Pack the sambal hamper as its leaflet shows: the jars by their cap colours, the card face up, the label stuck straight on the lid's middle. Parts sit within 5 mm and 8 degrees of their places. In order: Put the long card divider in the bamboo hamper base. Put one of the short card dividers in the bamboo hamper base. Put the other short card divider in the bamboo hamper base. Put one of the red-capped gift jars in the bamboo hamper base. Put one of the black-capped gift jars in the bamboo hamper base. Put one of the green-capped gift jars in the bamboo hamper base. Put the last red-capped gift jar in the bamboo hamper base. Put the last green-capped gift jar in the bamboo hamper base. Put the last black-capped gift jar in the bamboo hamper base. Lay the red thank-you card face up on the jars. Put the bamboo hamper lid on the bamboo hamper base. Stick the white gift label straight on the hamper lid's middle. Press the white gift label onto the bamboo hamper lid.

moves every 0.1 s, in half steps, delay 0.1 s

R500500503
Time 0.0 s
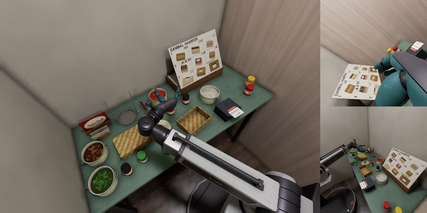C551 R490632384494502600599512505093t515490622i521603619m504605623r487605619l472601598e486636320

hold
Ri501500500r500493502l500498501
Ri502500500m501500500r500464501l501481507
Rm502500500r501442485l504457503
Rm502500500r503439464l509440482
Ri501500500r504462462l509452467
Rr503484472
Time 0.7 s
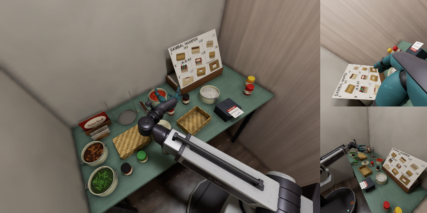C551 R490632384494502600599512505093t515490622i523603619m506605623r488547607l475558602e486636320

Rr501496491l503493484
Rr500499497
Rr500499498l501499498 B503504500
Rr500500496 B511513500
B521525500
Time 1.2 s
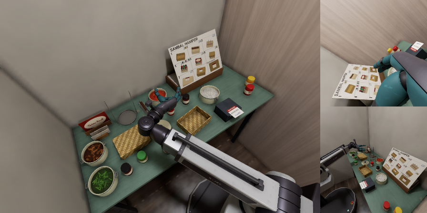C551 R489632384494502600599512505093t515490622i524603619m506605623r491531581l482533571e483636320

Rr500500498 B529535500
R493502499 B534542500
B534543500
B531538500
B525530500
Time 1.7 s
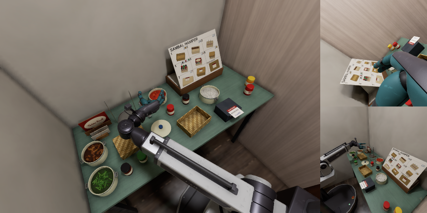C551 R466632381494502600599512505093t515490622i524603619m506605623r491532579l482532571e463636318

B515519500
hold
hold
hold
hold
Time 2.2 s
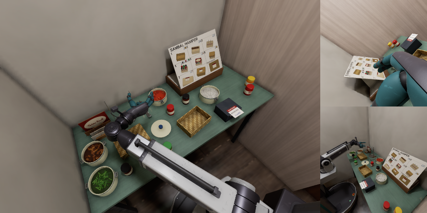C551 R456632380495502600599512505093t515490622i524603619m506605623r491532579l482532571e452636316

hold
hold
hold
R484498510502492501500t500503500i500498501m500497500
R468496518504482501500t500507500i500495502m500493500
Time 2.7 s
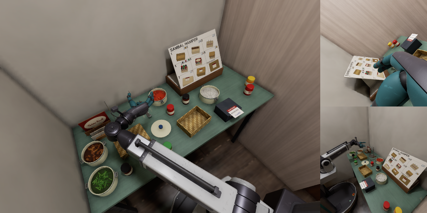C551 R455632380494502600599512506093t515490622i524603619m506605623r491532579l482532571e452636316

R450496524507472501500t500510500i500492503m500490500
R439496528507466501500t500511500i500490503m500489500
R430496527505462497500t500511500i500489502m500489500
R427494524503460492500t500511500i500489501m500489500
R425494517504460488500t500510500i500489501m500489500
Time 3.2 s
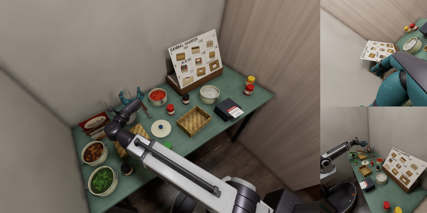C551 R439631386468497595594510532070t515505622i524590623m506590623r491532579l482532571e451637317

R426492513507462485500t500507500i500490500m500489500
R427488508510464485500t500506500i500489500m500489500
R429484505512466482500t500505500i500490500m500489500
R433480501516468480500t500506500i500490500m500489500
R434476496519470479500t500507500i500490500m500489500
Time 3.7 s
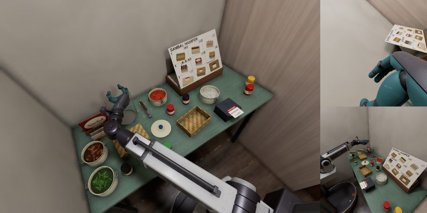C551 R420627388440497580580494560041t515516622i524573623m506572623r491532579l482532571e449638319

R435476495521470481500t500508500i500494500m500495500
R436476490521472481500t500508500i500494500m500494500
R437478486522472479500t500509500i500496500
R437478483523472480500t500505500
R438482482523472480500t500506500i500498500
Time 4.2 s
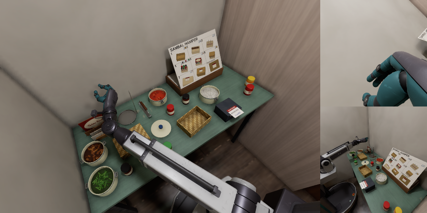C551 R402621385422498562560469574019t515528622i524563623m506562623r491532579l482532571e447638321

R438484482523474480500t500503499i500498500m500499499
R438488479522474479500t500509497i499495499m500496498r500499497l501500498
R437494476521472481500t500502500i499500500m500501500r500500499l501500500
R437500473519470479500i500501501
R437506473517470478500l500500501
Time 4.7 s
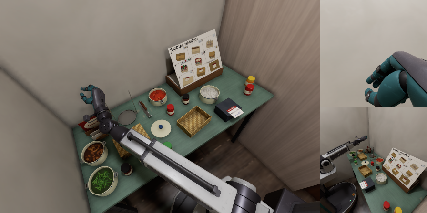C551 R383618378409504540531444577012t515534622i523560622m506561623r491531578l482532570e443638325

R439514474514472476500
R440520476514472473500
R443528478511474470500
R445536482506476469500
R452544487503478467500
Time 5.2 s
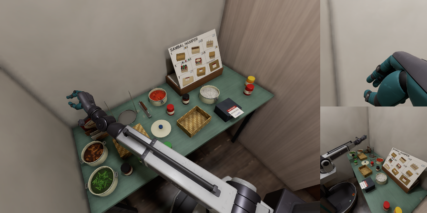C551 R367625371405524520498433574014t515533622i524561623m506562623r491532578l482532570e438638330

R455550492503480464500
R460554499501486463500
R467558507497490462500
R476560514495494461500
R483560522497498459500
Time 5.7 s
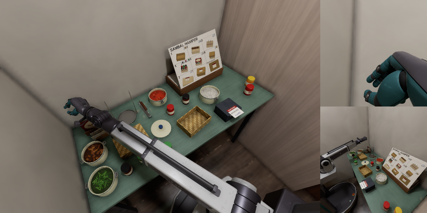C551 R358641370416553508468439573014t515533622i524561623m506562623r491532578l482532570e432636335

R490560528498502460500
R495556532498504460500
R501552534498506460500
R506550538498508460500
R510546541500510462500
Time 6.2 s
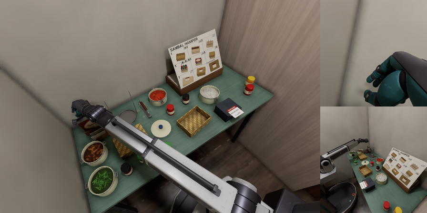C551 R358657378440579509452455575014t515533622i524561623m506562623r491532578l482532570e425634342

R514542544500512462500
R516538544498512460500
R519536541497512462500
R520534539497512462500
R520530536496512463500
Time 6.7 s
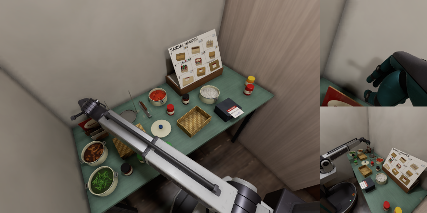C551 R363667389470595512448473581014t515533622i524561623m506562623r491532578l482532570e417632349

R519524531495510465500
R515520522491508470500
R512516514490506477500
R507510511492504484500
R505504507496502489500
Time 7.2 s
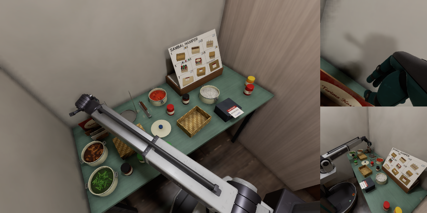C551 R368673394494600506450492586014t515533622i524561623m506562623r491532578l482532570e409629355

hold
hold
hold
R499524494
R499544492
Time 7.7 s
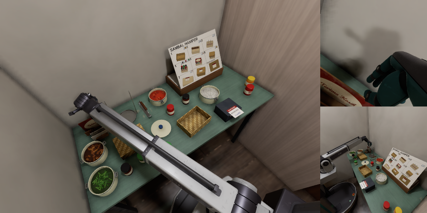C551 R368674394497600506450493586014t515533622i524561623m506562623r491532578l482532570e408630355

R499548492499500502500
R501536496
R501532498
R500526500
R500516503
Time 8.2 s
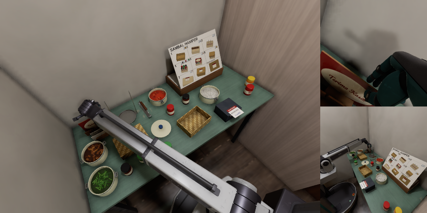C551 R368684392496600505450494586014t515533622i524561623m506562623r491532578l482532570e408637354

hold
hold
Rt500503500i500498500m500498500
Rt500506500i500495499m500495500
Rt500506500
Rt500505500i500495499m500495500
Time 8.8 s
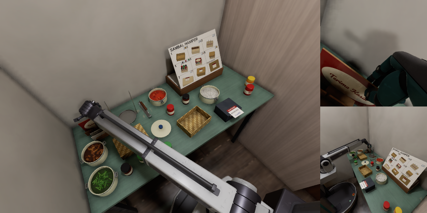C551 R368685392496600505450493586005t515538622i524557622m506558623r491532578l482532570e408639354

Rt500505500i500496499m500495500
Rt500505500i500496499m500495500
Rt500503499i500499500m500499500
Rt500507496i499498499m500498498r500499497l501500498
Rr500499496l502499496
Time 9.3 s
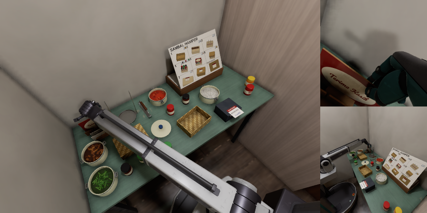C551 R368685392496600505450494586000t515540623i524555621m506555623r491531578l482532570e408639354

Rt500508497i499495499m500495498r500499496
Rr500499496l501499496
Rt501507498r500499496l501500497
hold
Rt501508497i499497499r500499496l501500498
hold
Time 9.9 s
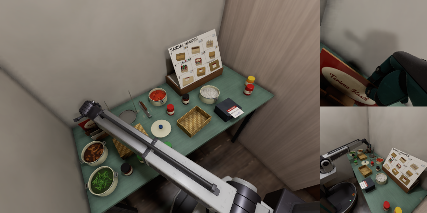C551 R368685392496600505450494586000t515540622i524554621m506554623r492529570l483530562e408639354

Rr500499496l501500498
R500498503
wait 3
R491500495
R480500489
R476500486
R477498487
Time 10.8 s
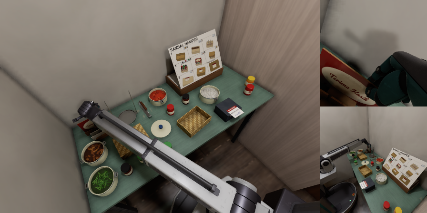C551 R365685391496600505450494586000t515540622i524554621m506554623r492529569l483531561e405639353

R477498487
R479498488t501506498i500498499m500497499
R488500493t500502500i500499500m500499500r500500499l500500501
R496500499t500499500i500501500m500501500r500500501l500500501
Rr499500500l501500500
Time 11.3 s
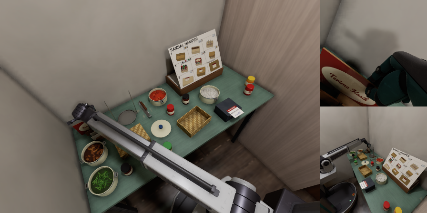C551 R360685388496600505450494586000t515539623i524554621m507554623r492529569l483530561e401639351

Rt500499499i500501500r500500499l501500500
Rm500501500r500500499
Rt500497500i500503501m500503500
Rt500496500i500504501m500505500
Rt500497500i500504501r500501502l500500502
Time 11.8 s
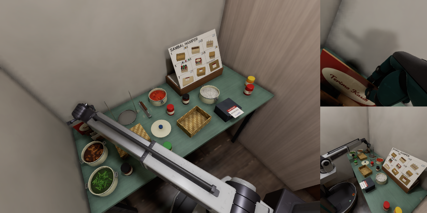C551 R360685388496600505450493586007t515536622i524558622m507558623r492529569l483530561e401639351

Rt500499500r500502504l499501505
Rr499502505
hold
Rr500501503l500501502
Rl500501502
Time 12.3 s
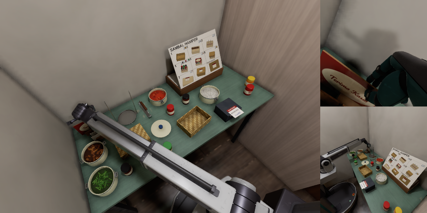C551 R360685388496600505450493586011t515535622i524560622m507560623r491531575l482531566e401639351

Rr500500502l500501502
Rr500500502l500501504
hold
Rl500500503
hold
R502490501
R502478501
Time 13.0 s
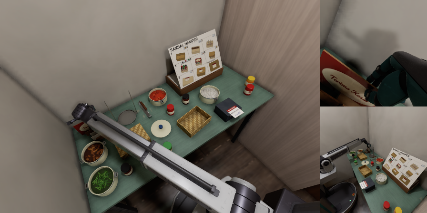C551 R360685388496600505450493586011t515535622i524560622m507560623r492531578l482532570e401639351

R502468501
R502468501
R512468502503500500500
R526472500506500499500
R541484500507500501500
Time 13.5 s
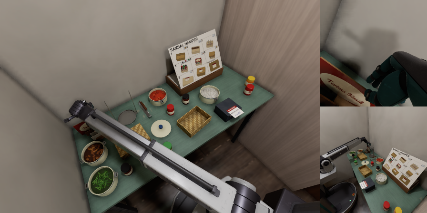C551 R362677388496600507450492586011t515535622i524560622m507560623r492531578l482532570e403632350

R553502501507500501500
R557518502506500499500
R553528504506500499500
R543536506
R535544510504498498500
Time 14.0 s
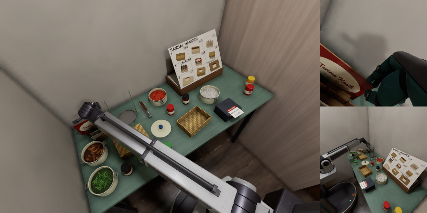C551 R373679388496599512450488585011t515535622i524560622m507560623r492531578l482532570e414636347

R524546511
R515542510503500500500
R508528506
hold
R500504503
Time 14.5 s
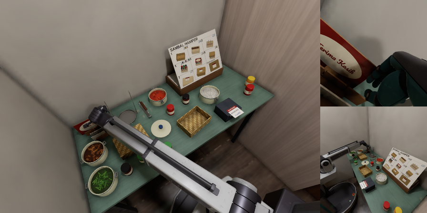C551 R379690390496599515449486585011t515535622i524560622m507560623r492531578l482532570e420645347

hold
hold
hold
R502520501498500499500
R503542502497500498500
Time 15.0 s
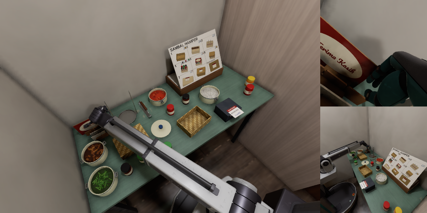C551 R379691390497599514449486585011t515535622i524560622m507560623r492531578l482532570e419646347

R503548502497500498500
R502540501
R502534501498500499500
R502526501
R502514501
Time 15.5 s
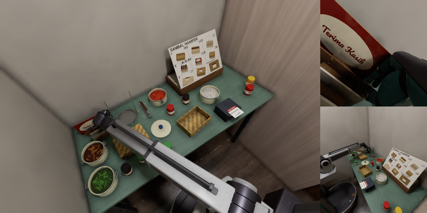C551 R380701390498599512449488585011t515535622i524560622m507560623r492531578l482532570e419653348

hold
hold
Rt500504499i500496499m500496499
Rt500506500i500495499m500494500
hold
Rt500504500i500496499m500495500
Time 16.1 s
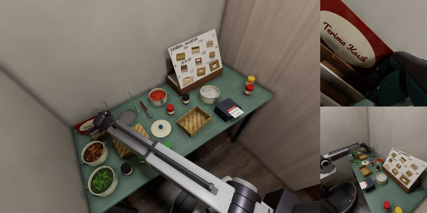C551 R380702390498599512449488585002t515539622i524556621m507556623r492531578l482532570e419655348

Rt500501499i500499500m500499499
Rt501506497i499498499m499497498r500499498l501500498
Rr500499496l501499496
Rt501507498i499497499m500497499l502499496
Rt500506498r500499496l501499496
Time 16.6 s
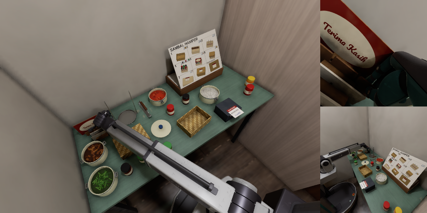C551 R380702390498599512449488585000t515540622i524555621m506555623r492530575l482531567e419655348

Rr500499496l501500496
Rm499496498r500499496l501500497
R500494503r500499496l501500497
R500480503
R500470500m500497499r500500497
R500464500
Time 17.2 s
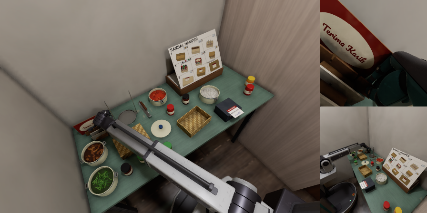C551 R380699390498599512449488585000t515540622i524555621m506554623r492529570l483531562e419652348

R500460503
R500456503r500500497
R502464501
R500480500
hold
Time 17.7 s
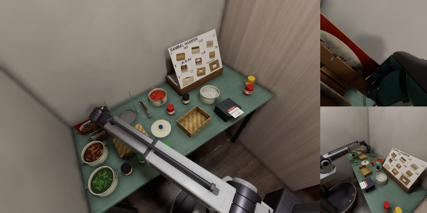C551 R380690390498599512449488585000t515540622i524555621m506555623r492529569l483531561e419645348

hold
hold
R503490487
R505480471
R510472459503500500500
R515472458504500498500
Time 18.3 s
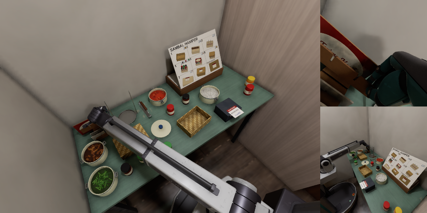C551 R380688387498599512449488585000t515540622i524555621m506555623r492529568l483531561e420643345

R538472456508498496500
R564474459511496496500
R589480478507496498500
R606486502501494498500
R611492521497492498500
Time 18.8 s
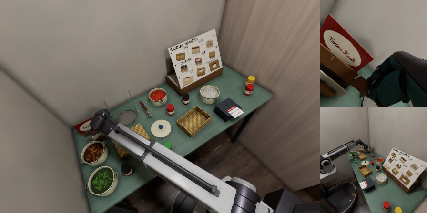C551 R392681377500598519447483583000t515540622i524555621m506555623r492529568l483531561e432639333

R609496530496492499500
R608496535496494499500
R609496536496494499500
R609496536496494499500
R608498537496494499500
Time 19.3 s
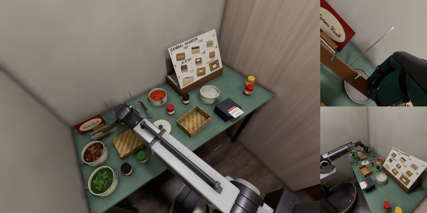C551 R424679384499599516441486579000t515540622i524555621m506554623r492529568l483531561e465637339

R607498539496494499500
R607498539496494499500
R608498537496492499500
R608498537496492499500
R608498537496494499500
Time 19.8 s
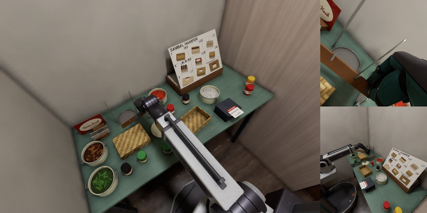C551 R452679392497599513436489576000t515540622i524555621m506554623r492529568l483531561e490636348

R607500536497494498500
R605500538498494499500
R607500539498494499500
R605500538498494499500
R607502536497494498500
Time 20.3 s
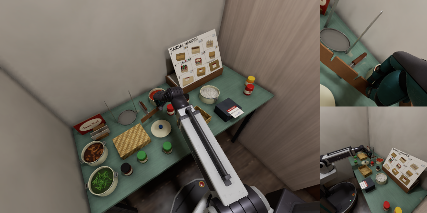C551 R477678400497599511432490572000t515540622i524555621m506554623r492529568l483531561e509636354

R605504538497494498500
R604506539498494499500
R604508539498494499500
R603512538500494497500
R595514537500494497500
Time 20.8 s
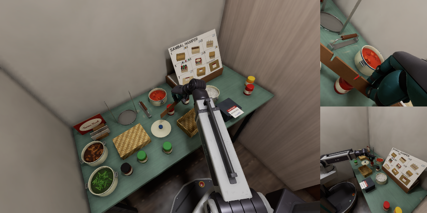C551 R508680410496600509427491568000t515540622i524555621m506554623r492529568l483531561e537636366

R584512533500494497500
R566512527
R547510522500498497500
R523506513
R508502506
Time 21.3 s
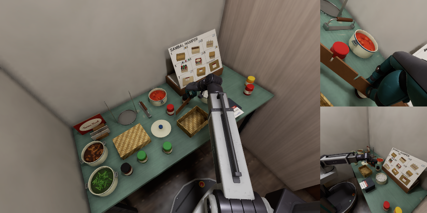C551 R526683417497600509424492565000t515540622i524555621m506554623r492529568l483531561e549638372

R499500502500500500500
hold
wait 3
R497500500
R496500499
hold
